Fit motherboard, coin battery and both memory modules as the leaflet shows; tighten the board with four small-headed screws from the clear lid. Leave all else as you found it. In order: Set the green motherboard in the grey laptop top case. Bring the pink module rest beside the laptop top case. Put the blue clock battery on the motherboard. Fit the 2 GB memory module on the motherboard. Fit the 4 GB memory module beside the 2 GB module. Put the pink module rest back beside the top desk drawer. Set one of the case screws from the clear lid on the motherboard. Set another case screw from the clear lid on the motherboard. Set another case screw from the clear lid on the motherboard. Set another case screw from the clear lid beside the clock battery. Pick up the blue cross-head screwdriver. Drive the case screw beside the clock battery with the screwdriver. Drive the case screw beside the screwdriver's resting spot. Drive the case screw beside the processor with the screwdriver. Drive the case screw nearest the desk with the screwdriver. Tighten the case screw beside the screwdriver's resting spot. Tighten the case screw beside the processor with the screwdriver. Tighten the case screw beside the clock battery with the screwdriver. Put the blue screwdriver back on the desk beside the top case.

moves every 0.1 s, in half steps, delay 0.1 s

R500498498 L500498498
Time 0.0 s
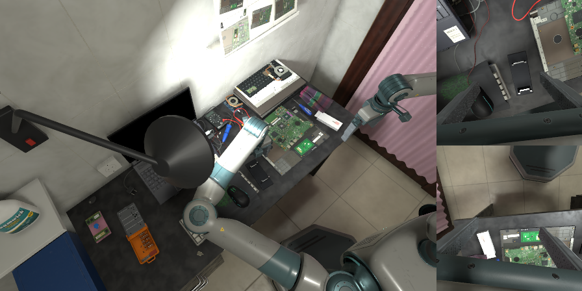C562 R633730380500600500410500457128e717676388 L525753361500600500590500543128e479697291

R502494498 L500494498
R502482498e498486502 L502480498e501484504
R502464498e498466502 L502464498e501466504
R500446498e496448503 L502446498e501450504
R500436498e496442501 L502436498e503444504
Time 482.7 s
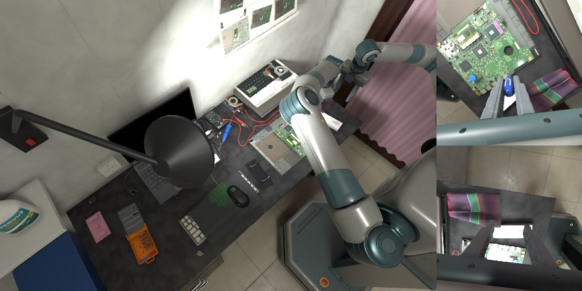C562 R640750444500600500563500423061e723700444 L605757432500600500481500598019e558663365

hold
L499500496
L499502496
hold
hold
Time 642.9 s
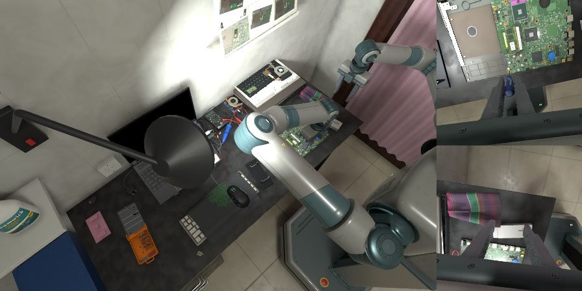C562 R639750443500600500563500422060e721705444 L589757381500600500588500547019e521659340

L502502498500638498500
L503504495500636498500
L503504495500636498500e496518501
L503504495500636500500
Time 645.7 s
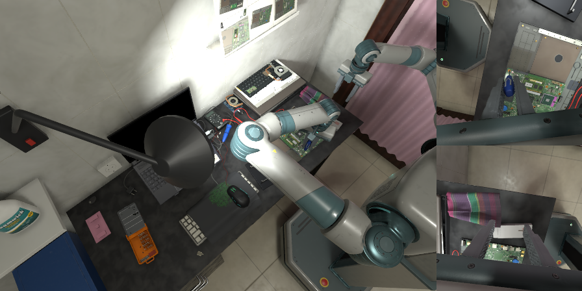C562 R639750443500600500563500422060e721704444 L589757380499600500407500538019e518669340

L502496500500364500500
L502498500500364500500e505492503
L502498498500366502500
L502498498500366502500
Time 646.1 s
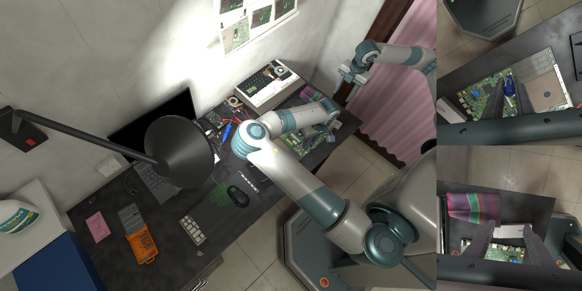C562 R639750443500600500563500422060e721704444 L589757380500600499410500456019e518667340

L502498498500364502500e504488501
L500498500500364500500
L500498500500364500500
L500498500500364500500e502490500
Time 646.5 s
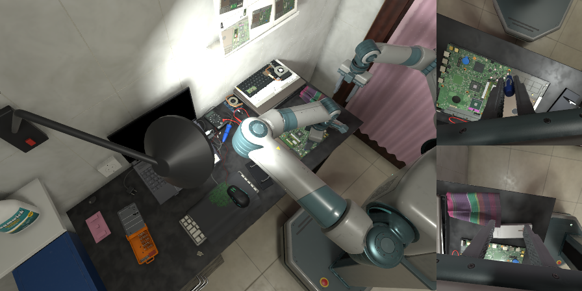C562 R640750443500600500563500422060e721705444 L590757380500600499473499404019e519665340

L500498500500364500500
L498498500500364500500e504482499
L498498498500364500500
L498498498500364502500
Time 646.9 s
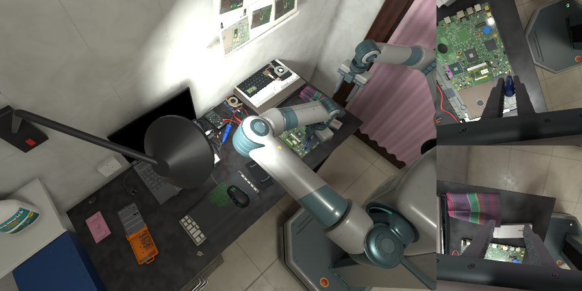C562 R639750443500600500563500422060e721704444 L590757381501600499555499416019e520663340

L498498498500364502500
L498498498500364500500e506484499
L497498496500364500500
L497498496500364500500
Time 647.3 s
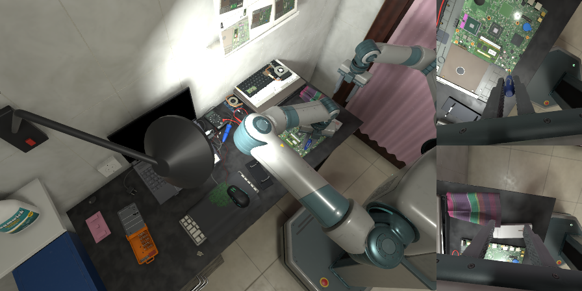C562 R640750443500600500563500422060e721704444 L589757381500600500599500486019e521660340

L499498494500364500500
L499500494500364500500e508480501
L499500494502364500500
L499498496502364500500
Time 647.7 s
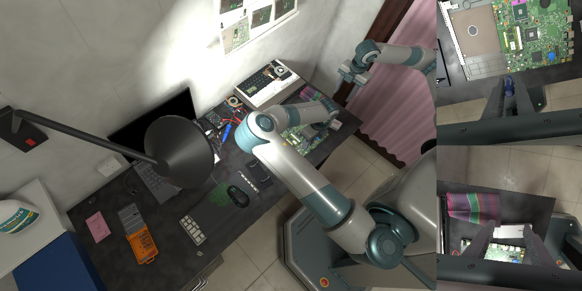C562 R640750443500600500563500422060e721704444 L589757381500600500576500565019e522656340

L499498496500368500500
L499498496500402500500e511484502
L500498498500448500500
hold
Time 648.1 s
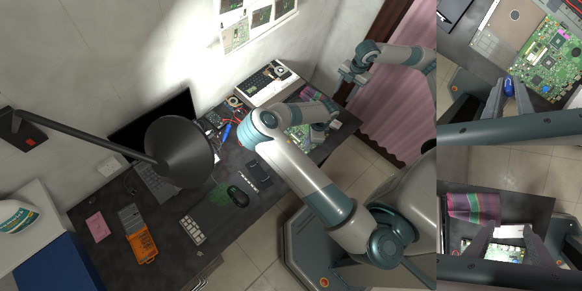C562 R640750443500600500563500422060e721704444 L589757380500600500507500600019e524652340

hold
hold
hold
L500498498500500502500
L500500498
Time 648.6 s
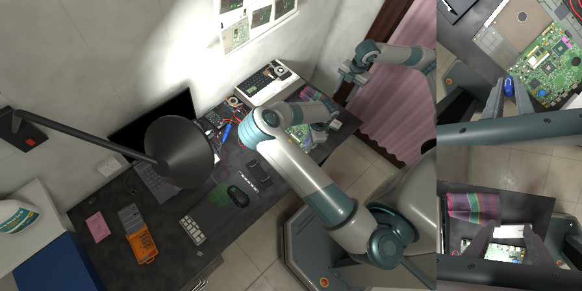C562 R639750443500600500563500422060e721705444 L589757380500600500500500600019e524651340

hold
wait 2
L499496496
L499494496
hold
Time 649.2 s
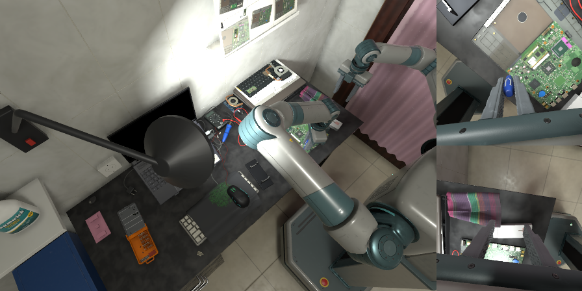C562 R639750443500600500563500422060e721705444 L589757380499600500500500600019e525651340

hold
L500500498
L500502498
hold
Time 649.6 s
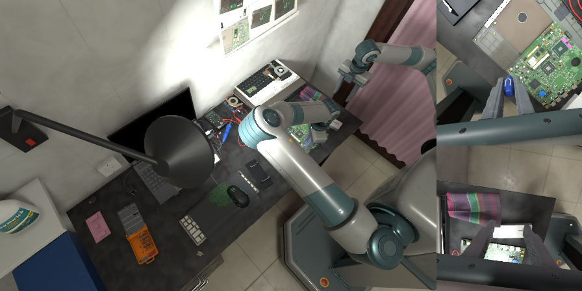C562 R640750443500600500563500422060e721705444 L589757380499600500500500600019e524651340

hold
hold
L501496496
hold
L500494498
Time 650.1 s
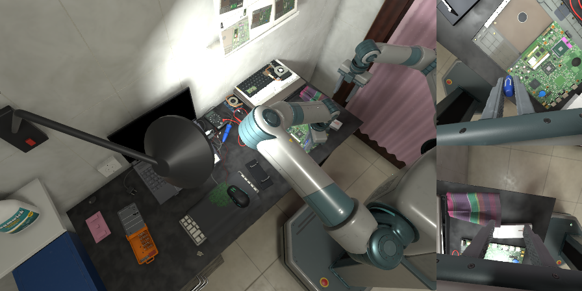C562 R640750443500600500563500422060e721705444 L589757380499600500500500600019e524651340

L500496498
L500500498
hold
hold
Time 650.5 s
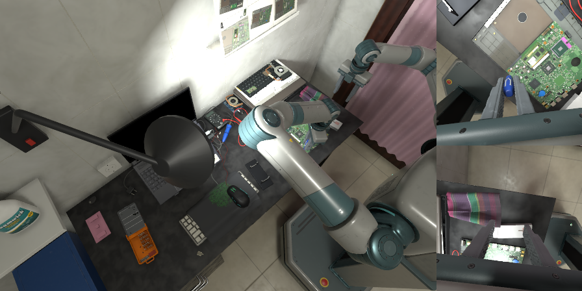C562 R640750443500600500563500422060e721705444 L589757380499600500500500600019e524651340

L500500498
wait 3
L501500496
L501502496
hold
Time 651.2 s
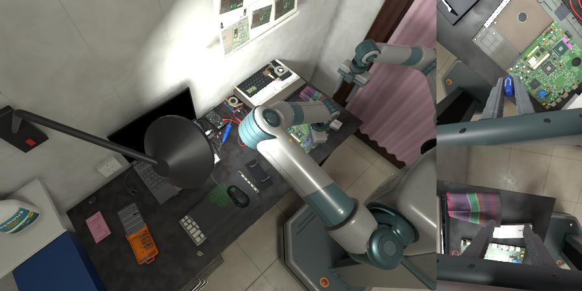C562 R640750443500600500563500422060e721705444 L589757380499600500500500600019e524651340

L500500498
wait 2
L500498498
L500494498
L500492498
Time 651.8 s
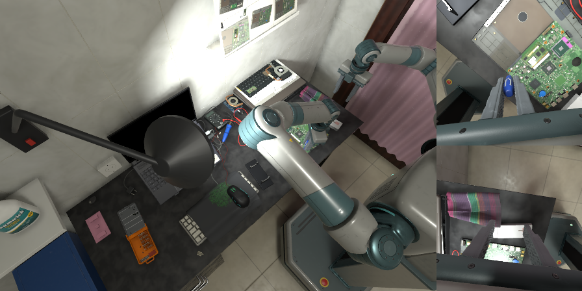C562 R640750443500600500563500422060e721705444 L589757380499600500500500600019e525652340

hold
L500498498
L500502498
hold
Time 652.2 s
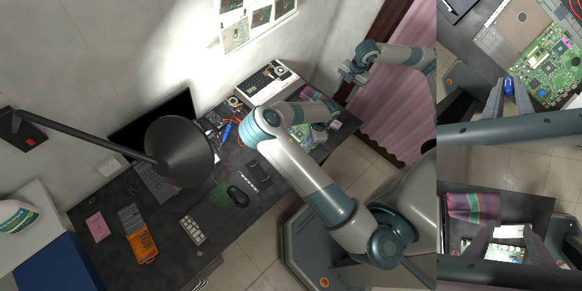C562 R640750443500600500563500422060e721705444 L589757380499600500500500600019e524651340

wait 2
L499500496
L499502496
hold
L500502498
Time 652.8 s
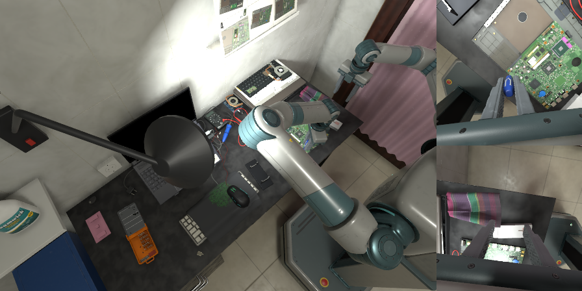C562 R640750443500600500563500422060e721705444 L589757380499600500500500600019e524652340

hold
hold
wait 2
L500502498500508500500
L500502498500546500500
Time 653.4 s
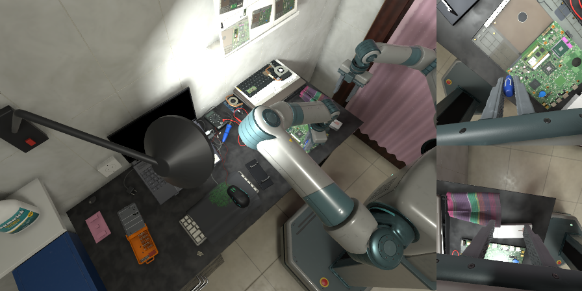C562 R640750443500600500563500422060e721705444 L589757380499600500500500600019e524652340

L500504498500592500500
L500504500500622498500e488526500
L500502500500634498500
L502502500500636500500
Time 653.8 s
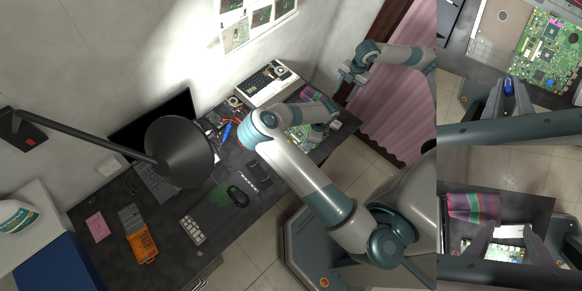C562 R640750443500600500563500422060e721704444 L589757381499600501543500590019e523654340

L502502500500638500500e492524501
L502502498500636500500
L502502498500636500500
L504502497500636500500e494522503
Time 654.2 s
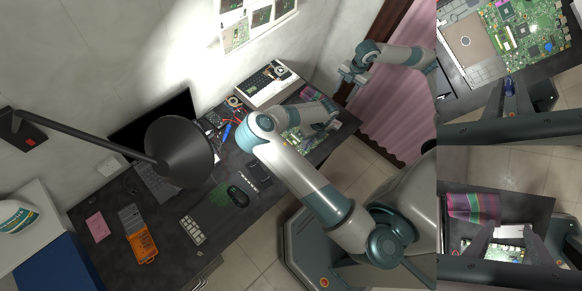C562 R640750443500600500563500422060e721705444 L589757381500600500596500527019e521658340

L504502497500636500500
L504502497500636500500e496518503
L501502496500636498500
L501502496500636498500e494516499
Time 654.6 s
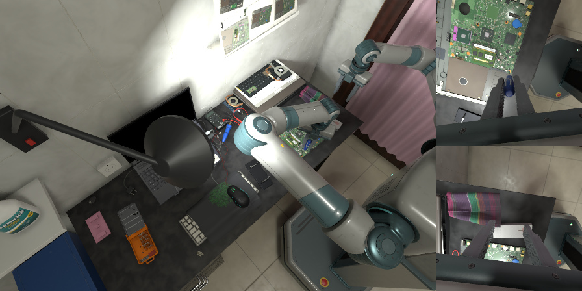C562 R640750443500600500563500422060e721705444 L590757381500600500584500445019e521661340

L501502496500636498500
L501502496500636500500
L501502494500636500500e494520501
L501502494500636498500
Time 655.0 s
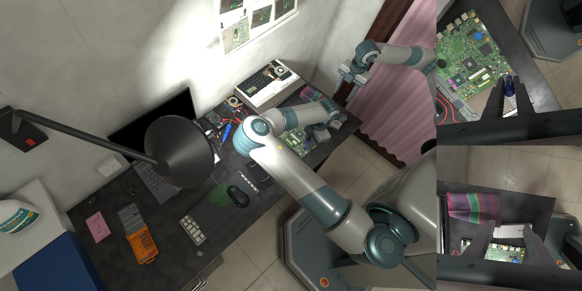C562 R639750443500600500563500422060e721705444 L590757381500600499514499401019e520664340

L499502494500636498500e496514499
L499502494500636498500
L499502494500636498500
L499502496500636500500e496516501
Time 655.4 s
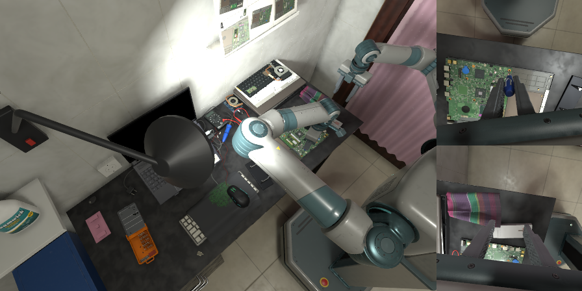C562 R640750443500600500563500422060e721705444 L590757380500600499435500424019e519666340

L499502496500636500500
L499502496500636500500
L497502496500638498500e496516499
L497502496500634498500
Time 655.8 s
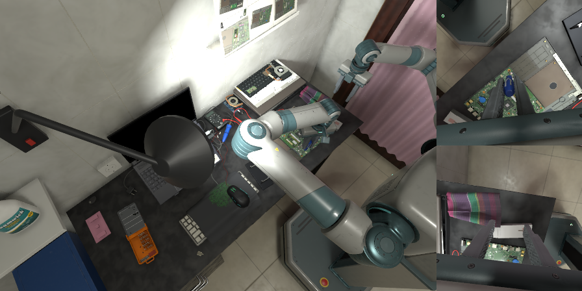C562 R640750443500600500563500422060e721705444 L589757380499600500400499499019e518668340

L497502496500598498500
L499502496500552500500
hold
hold
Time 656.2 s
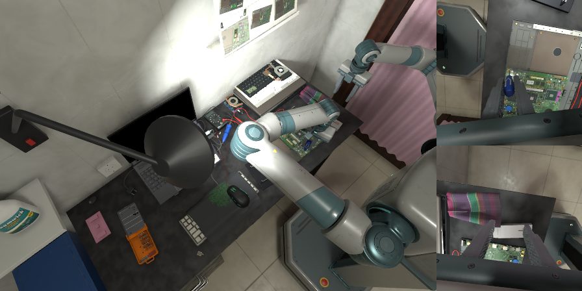C562 R639750443500600500563500422060e721704444 L589757380499600501419499559019e517669340

hold
L500498498
L500494498498492500500
L502492498498452500500e502492502
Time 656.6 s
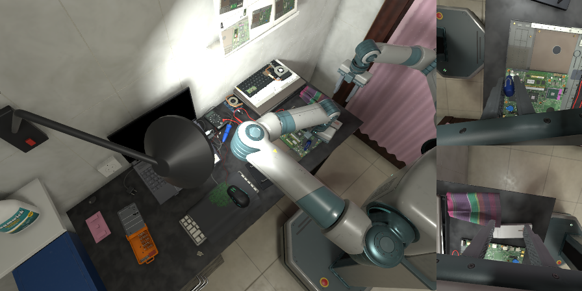C562 R640750443500600500563500422060e721704444 L589757380499600500420499560019e518669340

L502492498500408500500e504486501
L502494498502376500500e504486499
L504496497502366500500
L504498497500364500500
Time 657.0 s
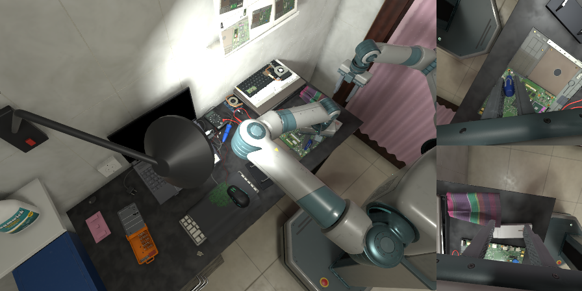C562 R640750443500600500563500422060e721704444 L589757380500600500400500508019e518667340

L502498498500366500500e507488503
L502498500500366500500
L502498500500364502500
L500500500500364500500e504488501
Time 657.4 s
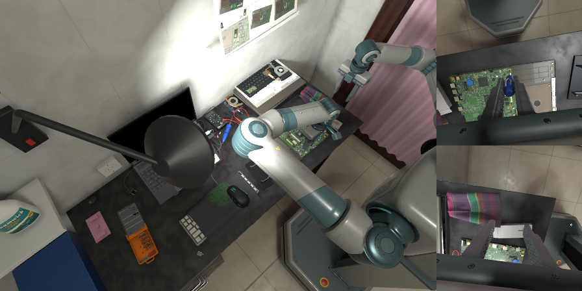C562 R639750443500600500563500422060e721705444 L590756380500600499428500431019e519665340

L500500500500364500500
L500498500500364500500
L500498498500364500500
L498498498500364502500e504482499
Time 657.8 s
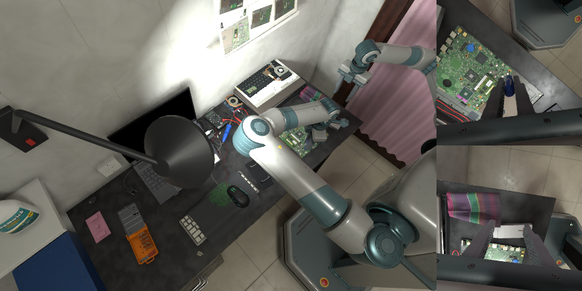C562 R639750443500600500563500422060e721704444 L590757381501600499505499400019e520663340

L498498498500364502500
L498498500500364500500
L498498498500364500500e504486499
L496498499500364500500
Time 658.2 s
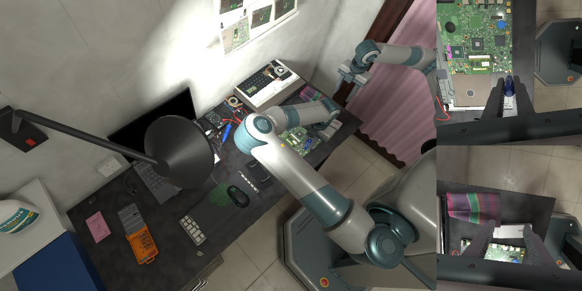C562 R640750443500600500563500422060e721704444 L590757381500600500578500438019e521660340

L498498498500364500500e508478501
L499498496500364500500
L499498496500364500500
L499498496500364500500e510480500
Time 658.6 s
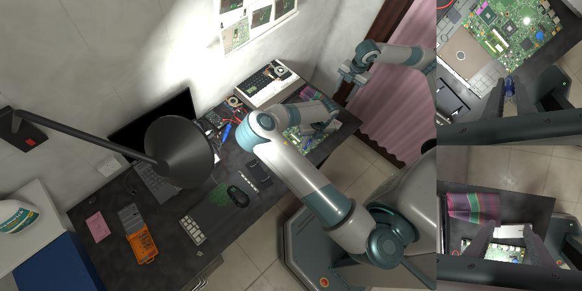C562 R640750443500600500563500422060e721704444 L589757381500600500598500518019e522656340

L497498496500364500500
L497498494500364500500
L499496494500364500500
L499498494500368500500e514474502
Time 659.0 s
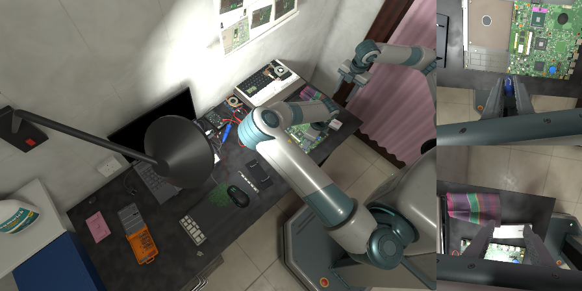C562 R640750443500600500563500422060e721705444 L589757381500600500552500586019e524652340

L499498496500402502500
L500498498502448502500
hold
hold
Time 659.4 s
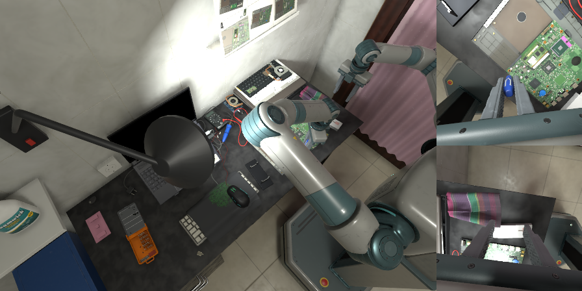C562 R640750443500600500563500422060e721704444 L589757380499600500500500600019e526648340

L499498496500500500500
hold
L500498498
L500500498500500498500
hold
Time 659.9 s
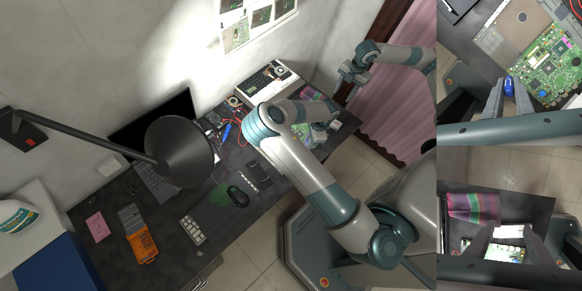C562 R639750443500600500563500422060e721704444 L589757380499600500500500600019e526648340

L500500498
L500500498
hold
hold
hold
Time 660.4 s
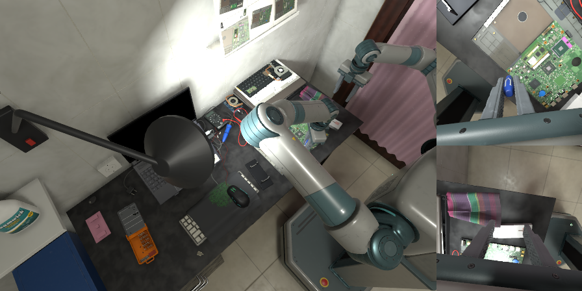C562 R640750443500600500563500422060e721704444 L589757380500600500500500600019e526648340

L499496496
L499494496
hold
L500496498
L500500498
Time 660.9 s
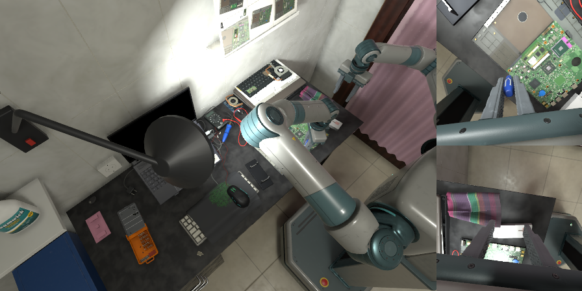C562 R640750443500600500563500422060e721704444 L589756380500600500500500600019e526648340

L500502498
hold
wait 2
L500502498
hold
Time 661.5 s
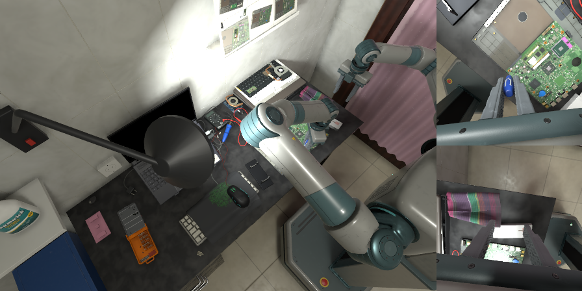C562 R640750443500600500563500422060e721704444 L589757380500600500500500600019e526649340

L500502498
hold
hold
hold
L499502496
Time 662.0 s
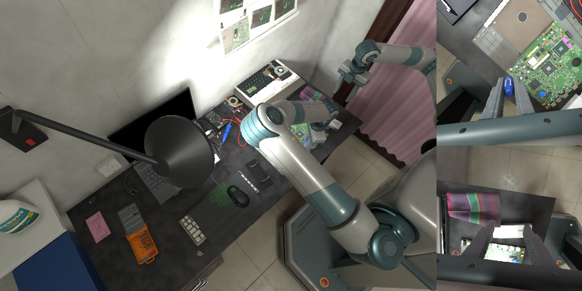C562 R640750443500600500563500422060e721704444 L589757381500600500500500600019e526649340

L499502496500508500500
L500504498500546500500
L500504498500592500500
L500504500498624500500
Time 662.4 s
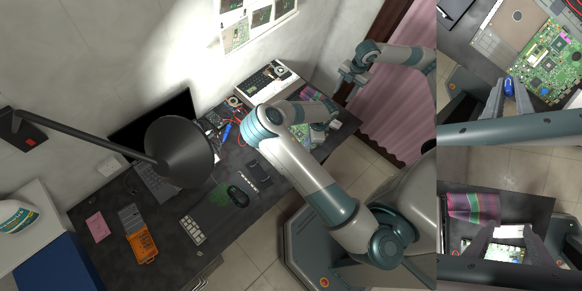C562 R640750443500600500563500422060e721704444 L589757381500600500516500599019e525649340

L500502500498634500500e486532502
L500502500500636500500e490526502
L500502498500636500500
L502502498500636500500
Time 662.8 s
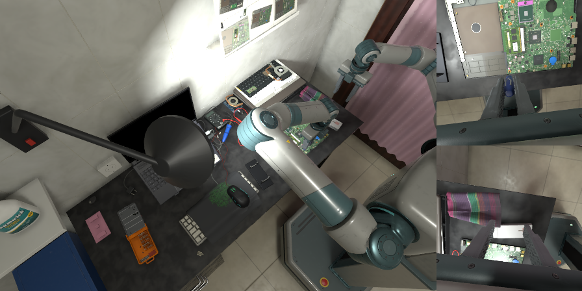C562 R640750443500600500563500422060e721705444 L589757381500600500583500555019e523654340

L502502498500636500500e494522503
L502502498500636500500
L502502498500636500500
L501502496500636500500e494520503
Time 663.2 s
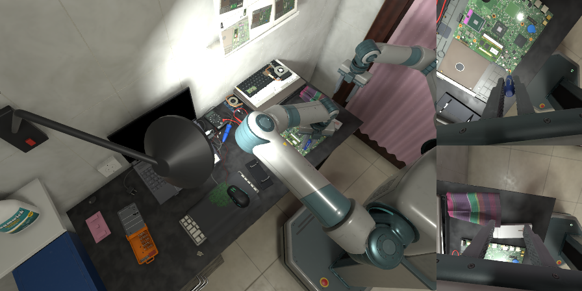C562 R640750443500600500563500422060e721705444 L589757381500600500597500474019e522658340

L501502496500636500500
L501502496500636500500
L501502496500636500500e494520501
L499502496500636500500
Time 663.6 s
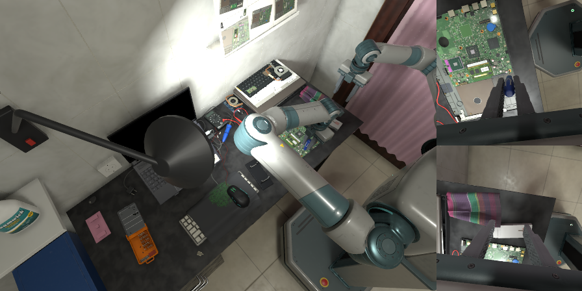C562 R640750443500600500563500422060e721704444 L590757381500600500544500410019e521661341

L499502496500636500500e494514499
L499502496502636500500
L499502496502636500500
L499502496502636500500e493514497
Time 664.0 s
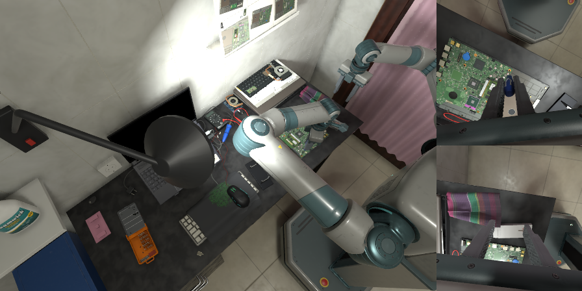C562 R640750443500600500563500422060e721704444 L590757380500600500462500408019e520663340

L499502496500636500500
L499502496500636500500
L497502496500636498500e493516497
L497502496500636498500
